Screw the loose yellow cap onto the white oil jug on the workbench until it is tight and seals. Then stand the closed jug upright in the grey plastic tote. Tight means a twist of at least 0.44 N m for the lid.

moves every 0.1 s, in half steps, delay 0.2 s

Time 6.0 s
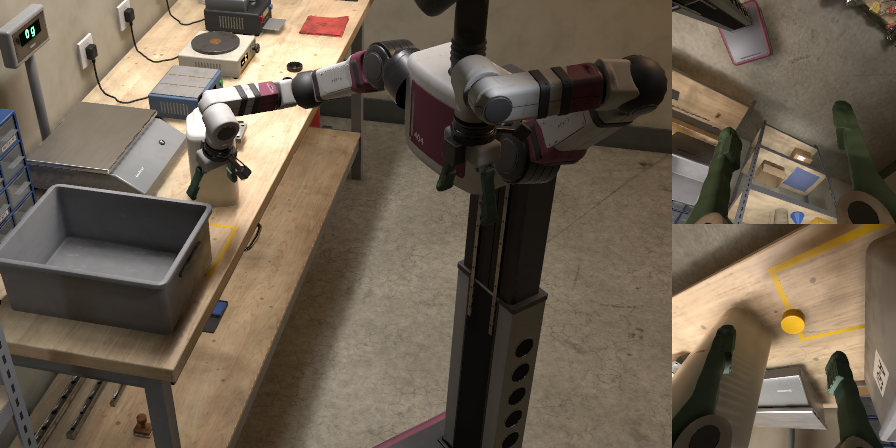C537 R422812706480594527421500438089e483757725 L549717551500600500551500414100e609665553

R478552510
R488542512
R494530511
R498516505
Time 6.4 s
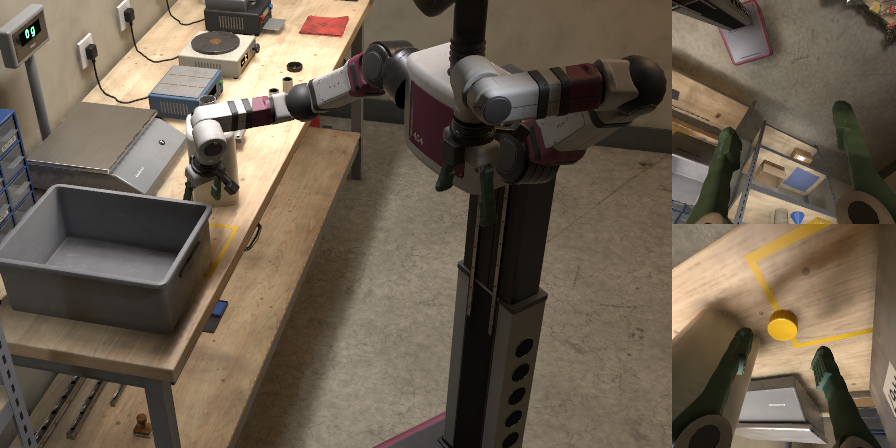C537 R416824709479594526421500438064e481761719 L548717551500600500551500414100e609665553

hold
R500500500
hold
hold
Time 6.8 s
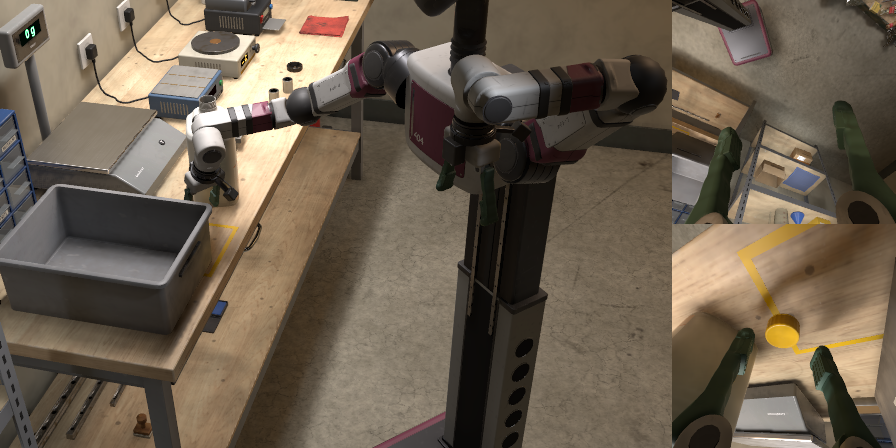C537 R416826709479594526421499438064e481762719 L549717551500600500551500414100e609665553

R497508504
R496520506502502499500
R493530510
R492536511
R493534510
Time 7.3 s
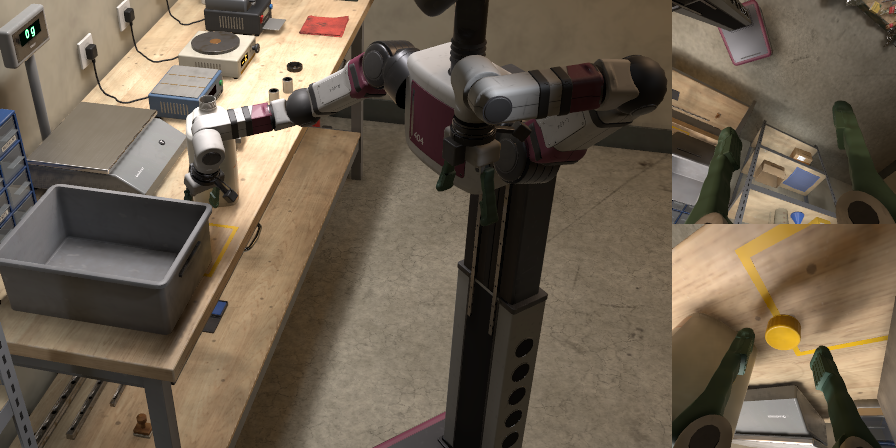C537 R415829711479594527421500439064e481763717 L549717551500600500551500414100e609665553

R493528508
R495520504
R497512504
R499506503
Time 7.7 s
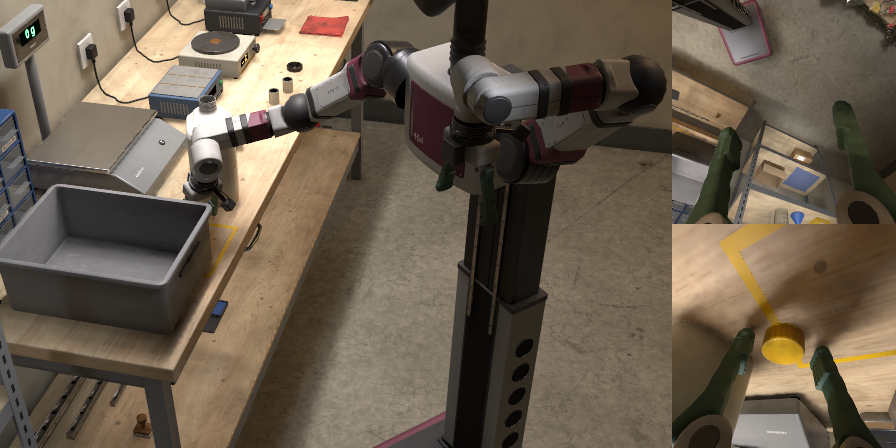C537 R413837713479594527421500439064e479764713 L549717551500600500551500414100e609665553

hold
hold
R500500500500500500460
R500500500500500500460
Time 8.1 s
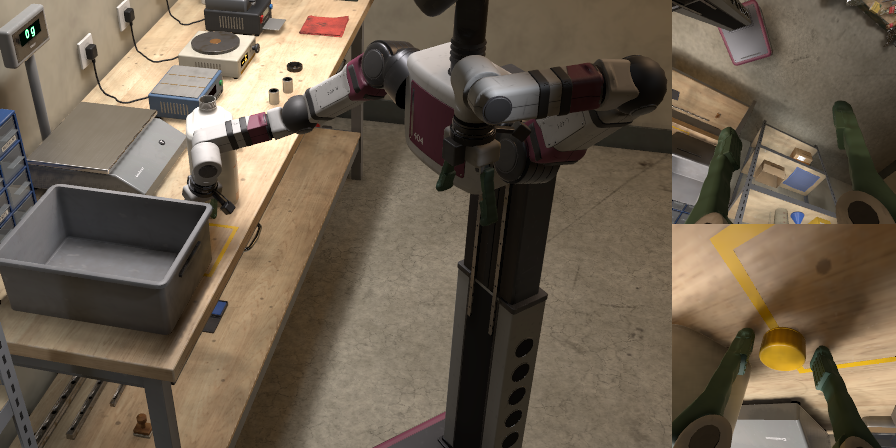C537 R413837713479594527421500439064e479764713 L549717551500600500551500414100e609665553

R500498500500500500460
hold
R501500502500500500460
R500500500500500500460
R500500500500500500490
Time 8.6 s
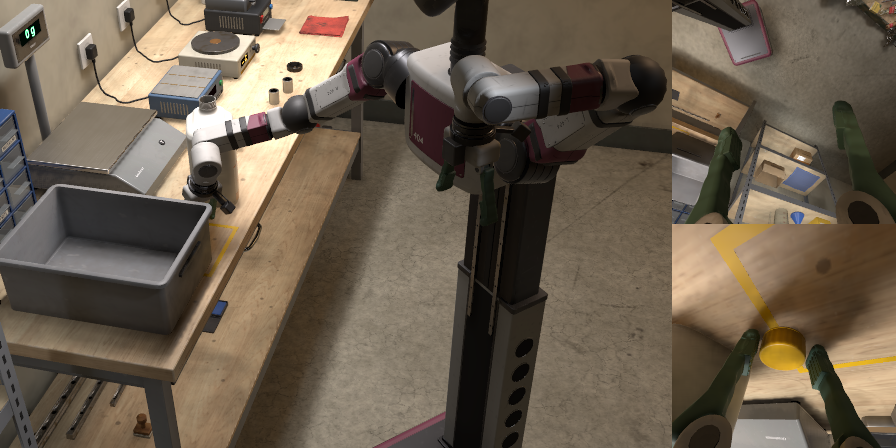C537 R413837713479594527421500439047e479764713 L549717551500600500551500414100e609665553

R500500500500500500490
R500500500500500500490
hold
hold
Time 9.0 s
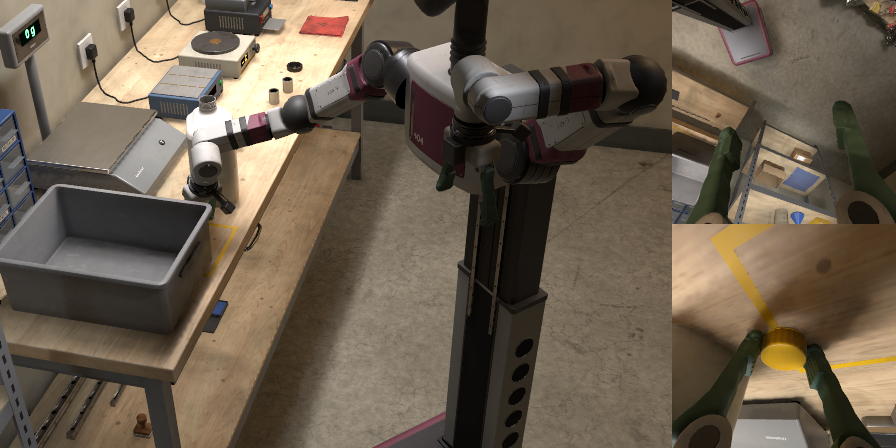C537 R413837713479594527421500439046e479764713 L549717551500600500551500414100e609665553

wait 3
R500478500
R500452500
R503430501
R503416501497500499500
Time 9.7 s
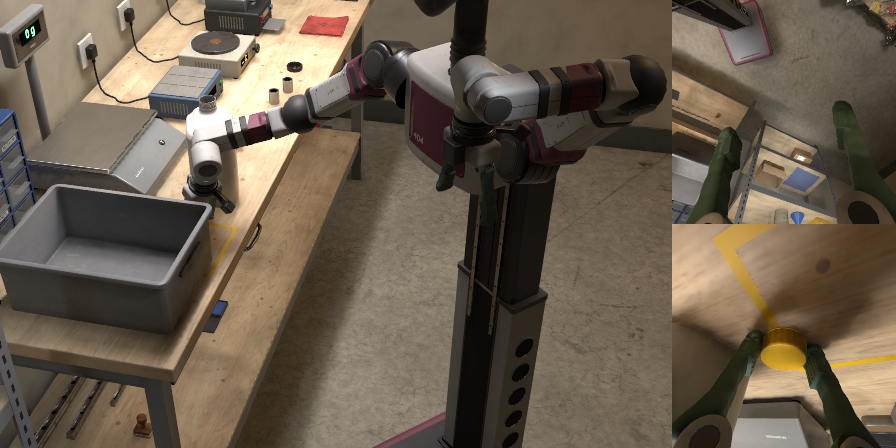C537 R413832713479594527421500439046e480763715 L549717551500600500551500414100e609665553

R503404501495500498500
R504398498495500498500
R505396496
R505394496496500500500
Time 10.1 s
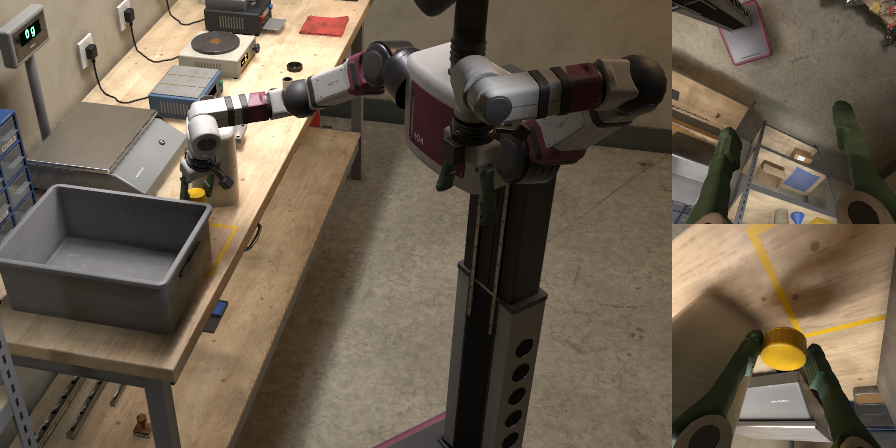C537 R414814713479594525421499439046e479754724 L549717551500600500551500414100e609665553

R505394502
R509396514496500497500
R507402534
R505412553
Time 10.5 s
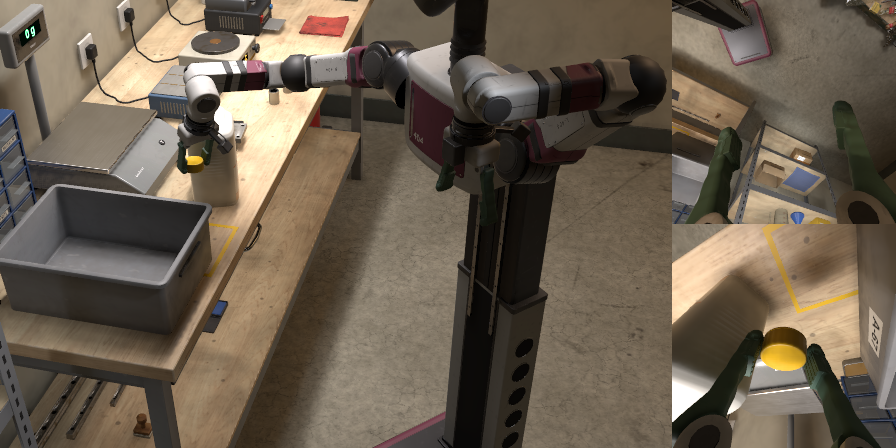C537 R415791713479595523421497439046e478740732 L549717551500600500551500414100e609665553

R507426572
R508436584503500501500
R507444590504500500500
R507452590506500499500
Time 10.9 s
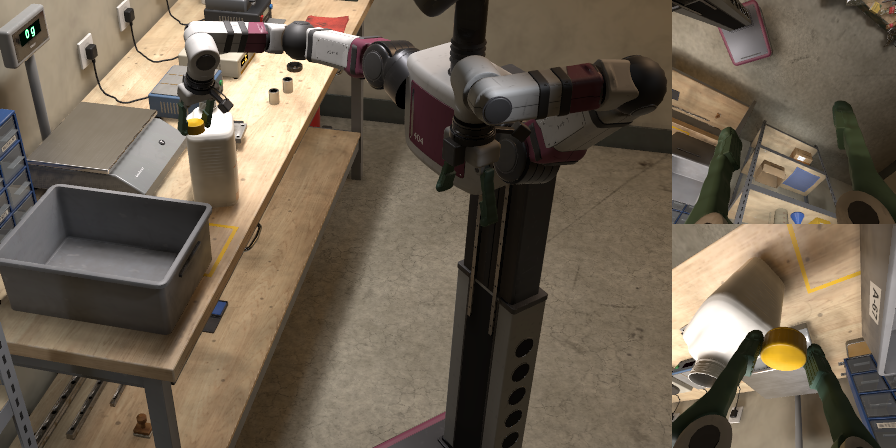C537 R416773726480595522421497439046e482722740 L549717551500600500551500414100e609665553

R507460581506500499500
R506468565
R504476547504500500500
R501484530
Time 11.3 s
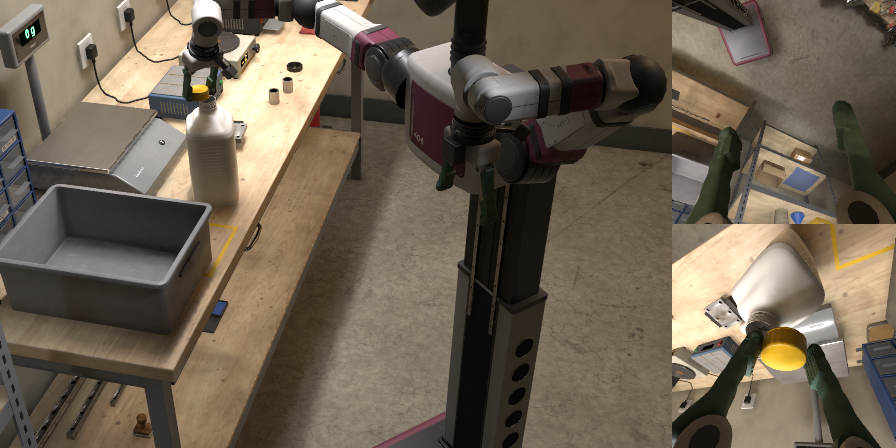C537 R418762746480595525421500438046e487708743 L549717551500600500551500414100e609665553

R500492515
R500498504502500499500
hold
hold
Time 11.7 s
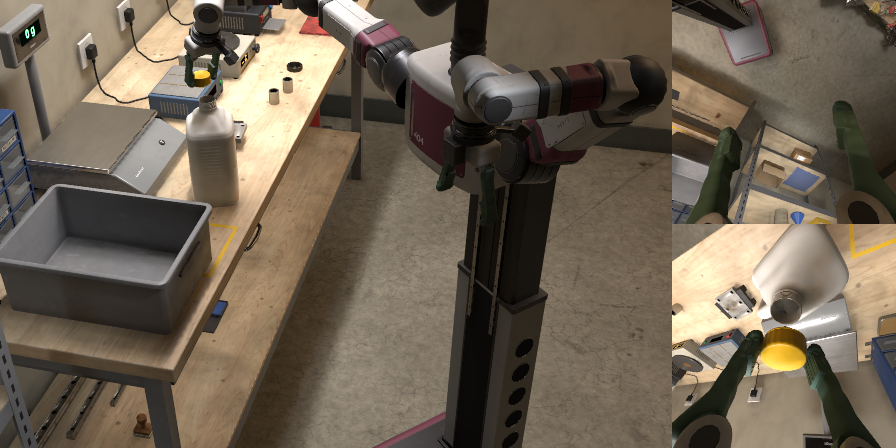C537 R418760751480594527421501438046e488705742 L549717551500600500551500414100e609665553

R505510497
R511522495499500503500
R513528494
R512530492e502462490
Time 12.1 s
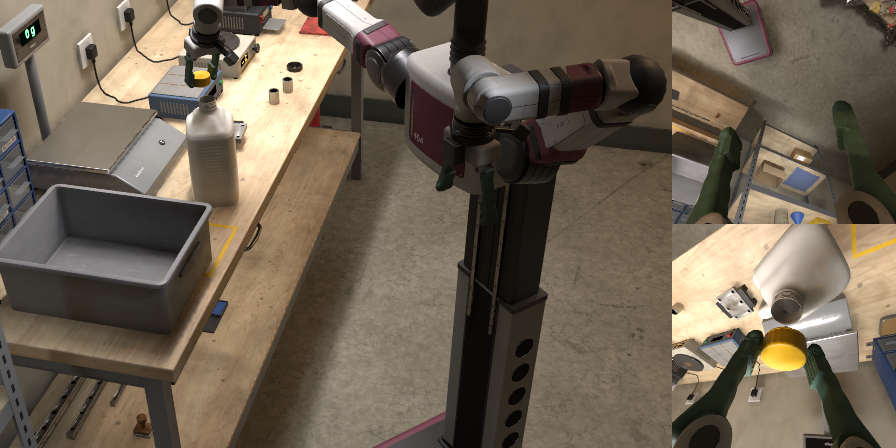C537 R419761750480594528421501439046e489703742 L549717551500600500551500414100e609665553

R508526494498500501500e503486496
R505524496e504522514
R499518498
R498512501
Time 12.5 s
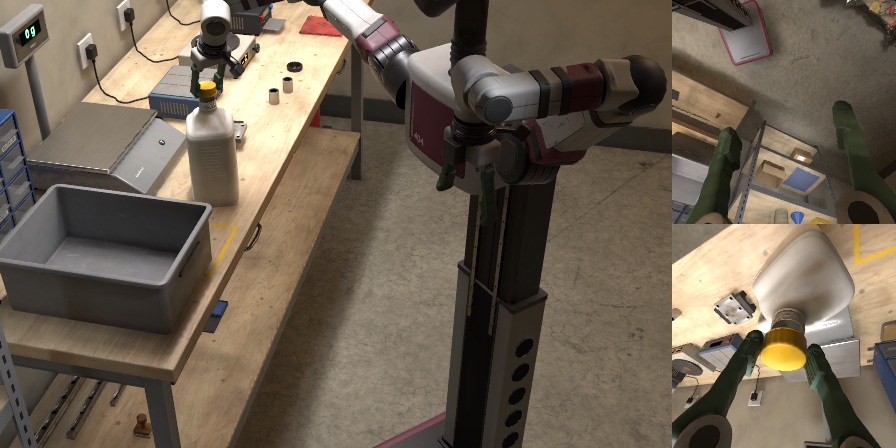C537 R421767749479594527421500439046e490701742 L549717551500600500551500414100e609665553

R501508502
R503506501
R502504499
hold
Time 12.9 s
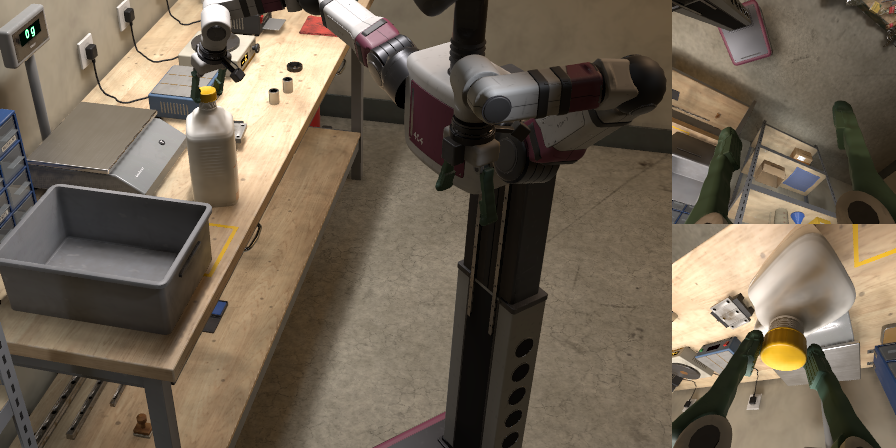C537 R421770749479594527421500439046e490705744 L548717552500600500551500414100e609665553

R500502500
R500504500
hold
hold
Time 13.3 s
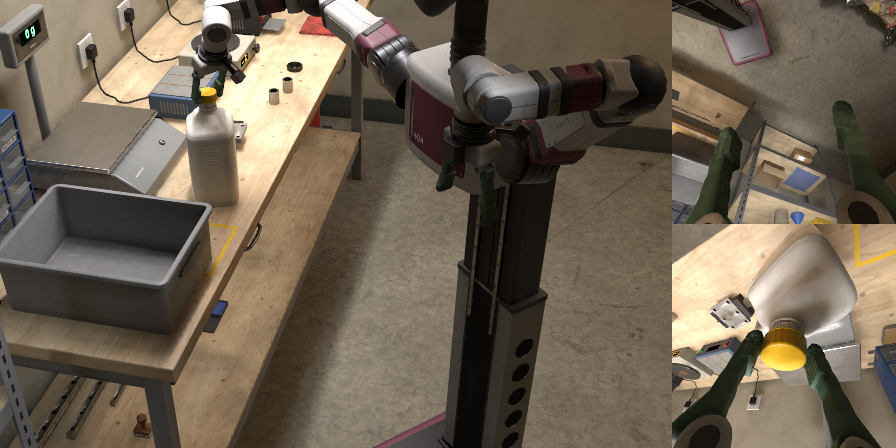C537 R421771749479594527421500439046e490707744 L549717551500600500551500414100e609665553

hold
R499504498
R499508498501500502500
R500510500
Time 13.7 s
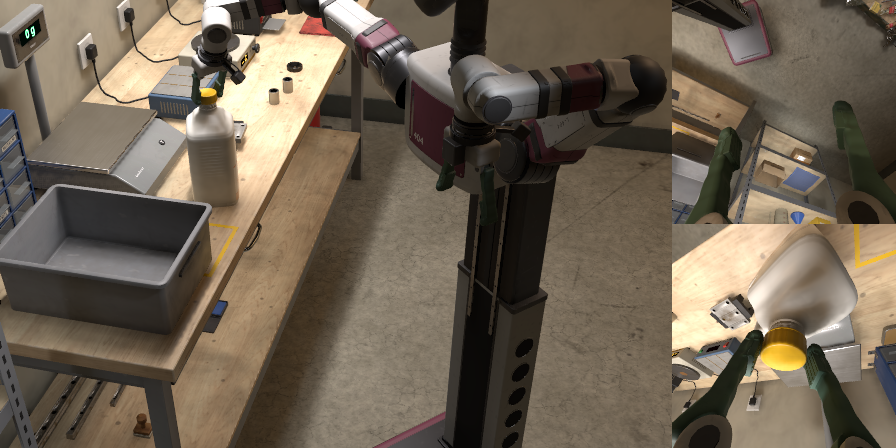C537 R421772749479594527421500439046e490708744 L549717551500600500551500414100e609665553

R500510500
R500510500
R500506500
hold
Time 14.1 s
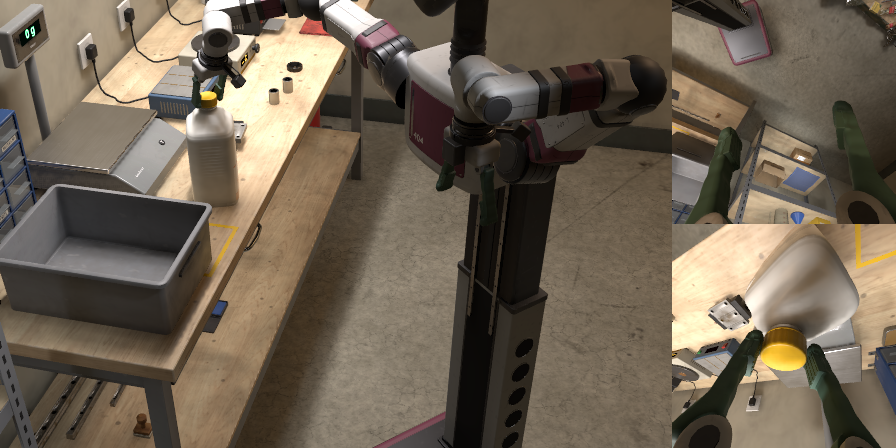C537 R421774749478594527421500438046e490709745 L549717551500600500551500414100e609665553

hold
R502500499
hold
hold
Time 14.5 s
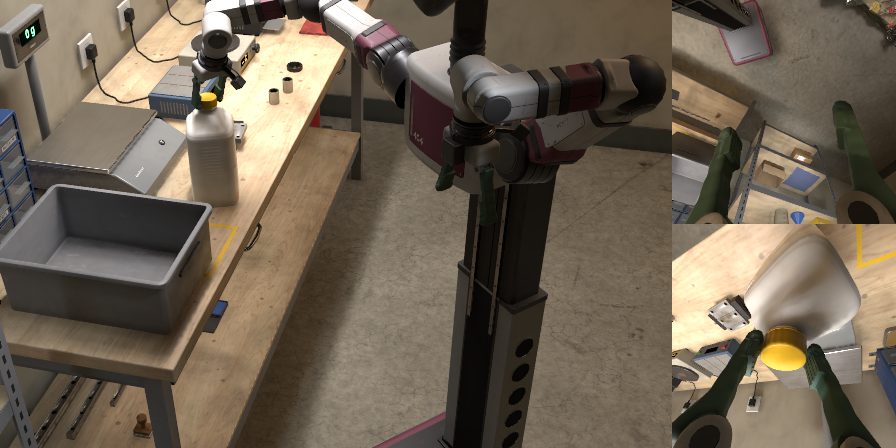C537 R421774749479594527421500438046e490710745 L549717551500600500551500414100e609665553

R500500500500500500510
hold
hold
R502500499
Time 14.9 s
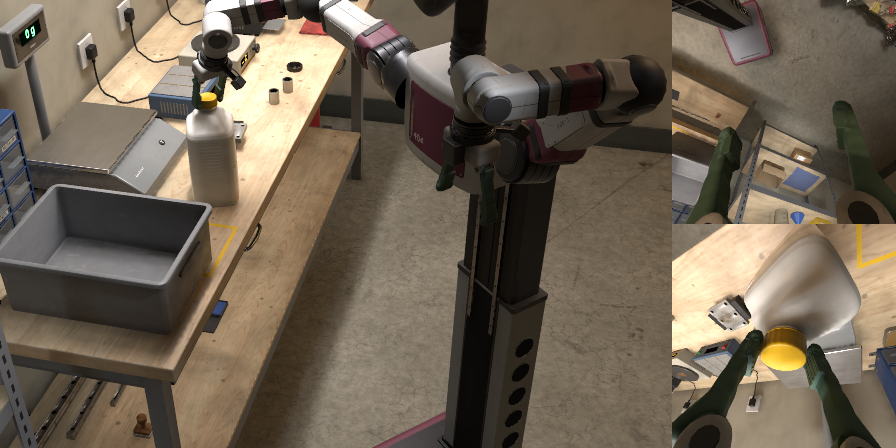C537 R421774749479594527421500438046e490710745 L549717551500600500551500414100e609665553

hold
hold
R500500500496496497500
R498502501485484487500
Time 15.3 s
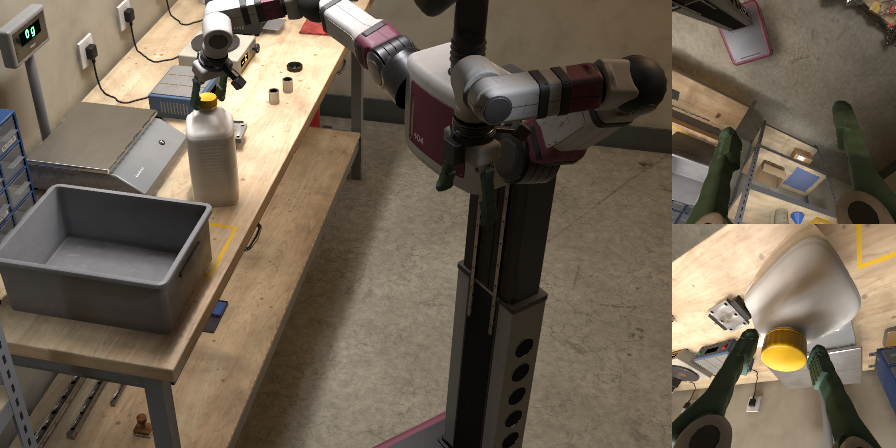C537 R421774749479594527421500439056e490710745 L549717551500600500551500414100e609665553

R498502501473472475500
R498504501470468470500
R497508499472468469460
R500508496481478478460
